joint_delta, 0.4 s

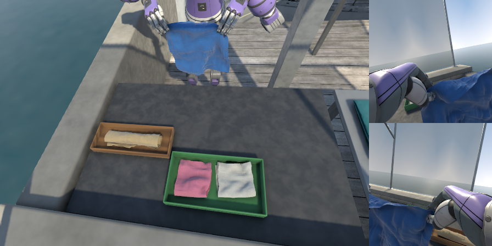R joints 130 62 -83 125 52 -47 85, 553 -99 1160, 39 53 -75, 89 0 46, 0, tips 15 46 121, 22 56 125, 4 56 124, -13 53 122. L joints 81 40 -18 125 49 -81 51, 552 132 1154, 41 -47 -79, -89 0 -46, 0, tips 15 -45 122, 21 -58 125, 4 -59 125, -12 -54 122. Torso joints 394. Base. Camera 1306 142 1647, -51 -16 -85, -14 98 -11

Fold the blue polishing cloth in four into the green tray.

R497517503541519473514500t503515492i498488495m500495498r500500500 L432520521550508502526500t502483492i499512495m500506497r500500500 B500500500
